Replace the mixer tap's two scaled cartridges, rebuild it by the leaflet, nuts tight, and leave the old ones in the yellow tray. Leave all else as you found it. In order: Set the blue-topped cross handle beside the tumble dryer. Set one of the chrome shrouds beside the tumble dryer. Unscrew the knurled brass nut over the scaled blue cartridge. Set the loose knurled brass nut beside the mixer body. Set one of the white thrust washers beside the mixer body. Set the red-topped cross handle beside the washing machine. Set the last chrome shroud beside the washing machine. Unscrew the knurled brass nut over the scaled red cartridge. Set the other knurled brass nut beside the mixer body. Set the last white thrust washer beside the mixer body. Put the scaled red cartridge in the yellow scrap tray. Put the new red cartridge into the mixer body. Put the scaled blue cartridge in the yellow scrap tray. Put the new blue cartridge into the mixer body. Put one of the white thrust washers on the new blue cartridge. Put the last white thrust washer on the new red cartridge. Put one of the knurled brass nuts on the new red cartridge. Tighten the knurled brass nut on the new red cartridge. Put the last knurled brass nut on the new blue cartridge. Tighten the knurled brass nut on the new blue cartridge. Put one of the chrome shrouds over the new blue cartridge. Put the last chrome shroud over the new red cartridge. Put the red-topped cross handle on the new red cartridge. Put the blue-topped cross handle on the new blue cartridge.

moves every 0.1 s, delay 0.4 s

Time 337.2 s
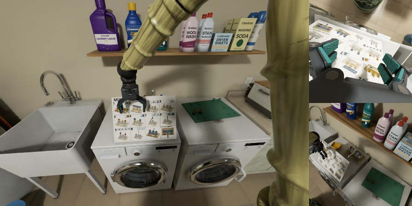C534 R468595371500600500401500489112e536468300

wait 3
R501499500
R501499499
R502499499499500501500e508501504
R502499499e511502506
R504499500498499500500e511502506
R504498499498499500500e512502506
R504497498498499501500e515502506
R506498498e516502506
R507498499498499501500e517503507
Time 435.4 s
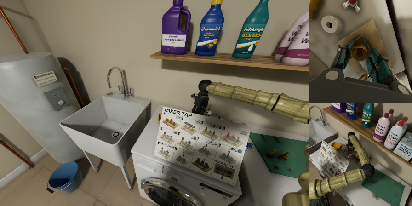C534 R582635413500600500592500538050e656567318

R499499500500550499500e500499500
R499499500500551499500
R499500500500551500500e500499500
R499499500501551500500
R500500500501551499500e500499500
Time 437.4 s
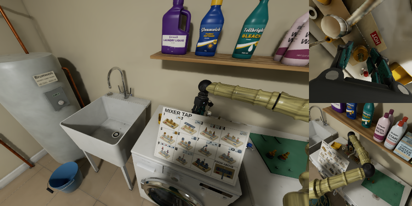C534 R582635412500600500403500475050e655564318

R499499500500550499500
R499500499500551500500
R500500500501551500500e500497499
R500499500501551500500e500500500
R499499500500550500500
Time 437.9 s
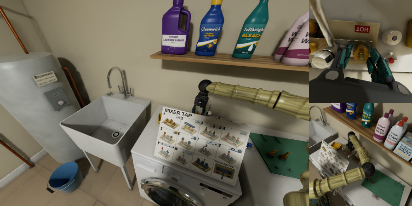C534 R582635413500600500423500564050e655563318

R499499499500551500500e499499501
R499499499500545499500
R500500499500525500500
R500499500500508500500
hold
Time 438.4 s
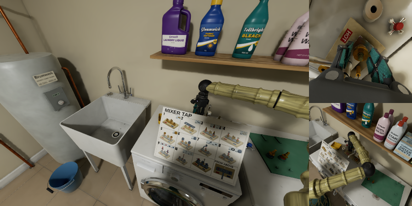C534 R582635413500600500508500600050e655561318

R499500500500499500480
hold
hold
hold
hold
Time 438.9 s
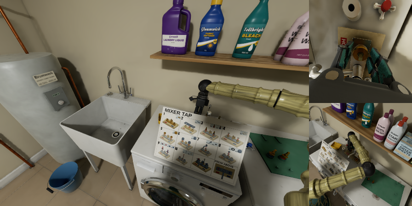C534 R582635413500600500548500588050e655561318

hold
R500499500500479500500
R500499500500458500500e501504500
R500499500500450500500
R499499500500449500500e501502499
R499499499500449500500
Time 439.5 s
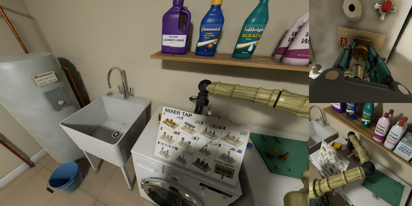C534 R582635413500600500544500590039e655560318

R499499499500449500500e501505500
R500499499500449500500
R500499499500449500500
R500499499500449500500e501502499
R500499498500450500500
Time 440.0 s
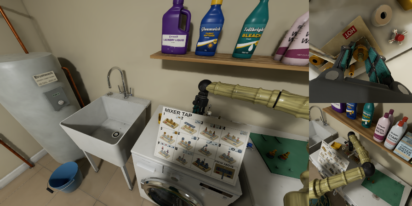C534 R582635413500600500463500593039e655562318

R500499498500449500500e501505500
R500499498500449500500
R500499498499450500500
R501499498499449500500e501503499
R501499498499449500500
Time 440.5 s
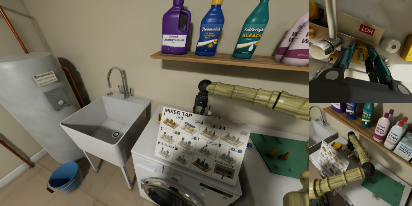C534 R582635413500600500403500524039e655563317

R501499498500450500500e502503498
R501499499500449500500
R501499499499449500500e501502499
R501499499499450499500
R501499499499449499500e500504501
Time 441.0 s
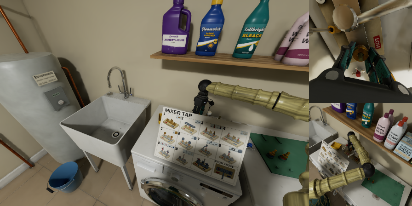C534 R582635413500600500431500428039e656565317

R502499499499449500500
R502499499499449500500
R502499499500449499500e500501500
R501499500500449499500
R501499500500450499500e500504501
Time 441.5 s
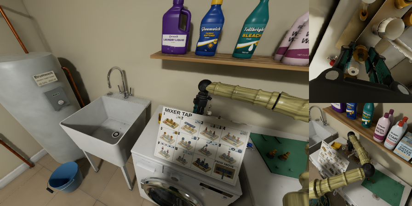C534 R582635413500600500510500400039e656566318

R501499500500450499500
R501499500500449500500
R501499500500450500500e500501500
R501499500500450499511
R501499500500462499500
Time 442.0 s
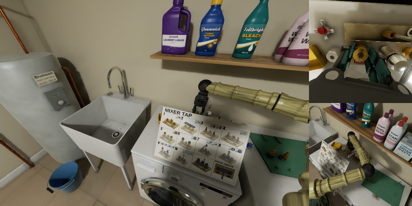C534 R582635413500600500587500450039e656567318

R500499500500483500500e500501500
R499499499500496500500
hold
R499499500500514500500
R499500500500534500500e500500500
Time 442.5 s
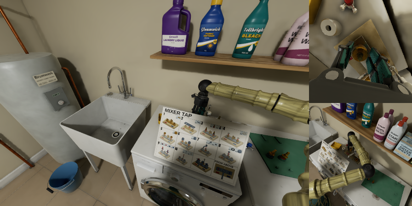C534 R582635413500600500594500535050e656567318

R499499500500547500500
R500500499500550500500e500500500
R499499500500551500500
R499500500500551500500e500499500
R499499500500550499500
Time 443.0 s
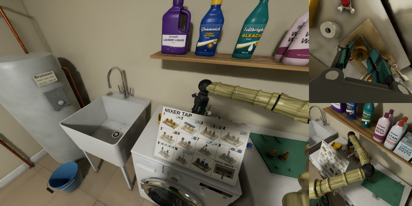C534 R582634413500600500599500515050e656567318

R500500499500551499500e500500500
R499499500501551500500
R499500500501551500500
R499499500500551500500e499498501
R499499499500550500500
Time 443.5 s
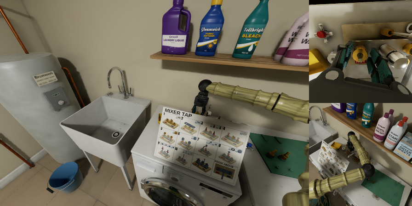C534 R582635412500600500570500429050e656566318

R500499499500550500500e500500500
R500499500500550500500
R500500500500551500500e499499501
R499499500500551499500
R499500499500551499500e499499501
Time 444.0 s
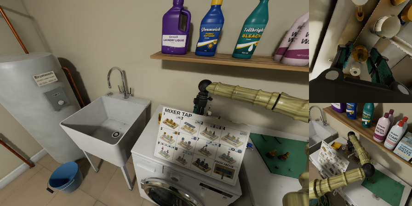C534 R582635412500600500482500402050e656565317

R499499499500551500500
R499499499500550500500
R499499500500550500500e499498501
R499499500500551500500
R500500500500551500500e500500500
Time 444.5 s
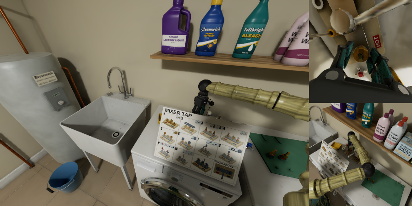C534 R582634413500600500410500457050e655564318

R500499500501550500500
R499500499501551500500e500500500
R499499500500551500500
R499500500500550500500
R499500500500550500500e499499501
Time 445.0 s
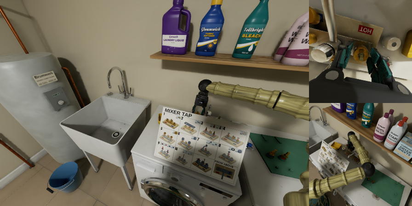C534 R582634413500600500413500549050e655563318

R500499499500551500500
R500499499500551500500e500497499
R499499500500545499500
R499500500500525499500
R499499500500508500500
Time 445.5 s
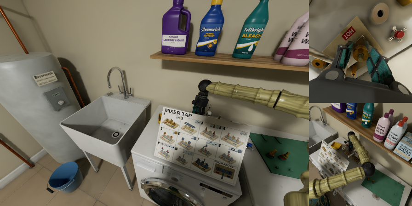C534 R582635413500600500489500599050e655562318

hold
R500499499500500500480
hold
hold
hold
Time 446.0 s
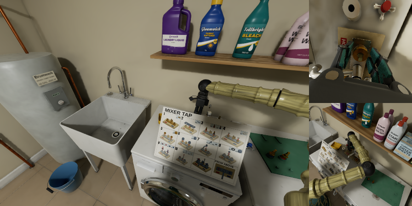C534 R582634413500600500548500588050e655560318

hold
hold
R499500500500478500500e501505500
R499500500500457500500
R500500500500450501500e501504500
R499500500500449501500
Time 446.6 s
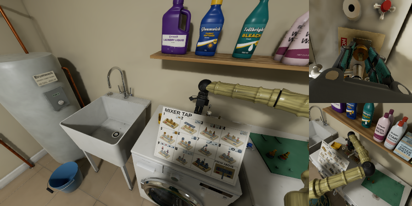C534 R582634412500600500548500588039e654560318

R499500499500449500500e501505500
R499500499500449499500
R499500499499450500500
R500500499499449500500e500504501
R500500499499449500500
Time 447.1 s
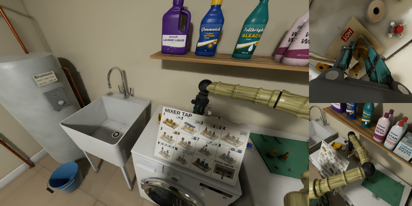C534 R582634413500600500481499598039e655562317

R500500498499449500500
R500500498500449499500e500504501
R500500498500450499500
R500500498500450500500
R501500498499449499500e500501500
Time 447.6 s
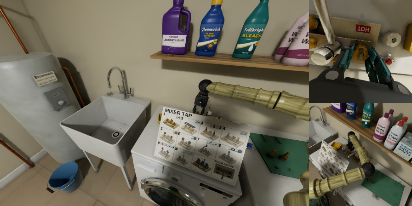C534 R582634413499600500409499542039e655563317

R501500499499449499500
R501500499500449499500e500505501
R501500499500449500500
R501500499500449500500
R501500499500449499500e501502499
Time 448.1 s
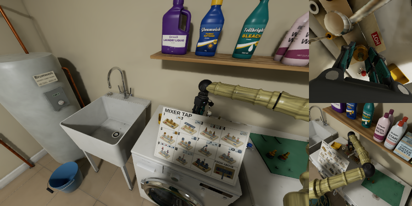C534 R582634413499600500418500442039e656564318

R501500499500450499500
R502500499500450499500e501502499
R502500499500449499500
R502500500500449500500e501502499
R501500500500449500500
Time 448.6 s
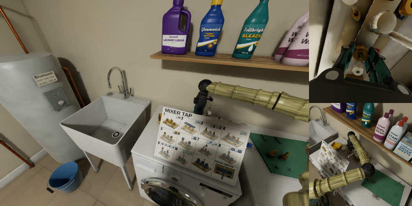C534 R582634413499600500491500400039e656565318

R501500500500449500500e500504501
R501500500500449500500
R501500500500450500500e502503498
R501500500500450500500
R501500500500449500511e501503499
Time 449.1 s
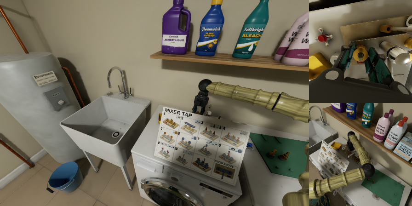C534 R582634413499600500576500435039e656566318

R501500500500462500500
R501500500500483500500
hold
hold
R499499500500513500500
